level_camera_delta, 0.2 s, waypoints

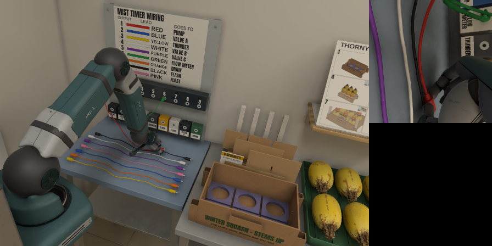R -40 778 1013, 57 81 14, -23 0 97, 2, tips 17 34 106, 19 58 108, 6 43 69. Camera 779, 4 52 85, 100 -9 0

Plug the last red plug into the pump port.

R500501500500500500498t503517490i504483489m500500498
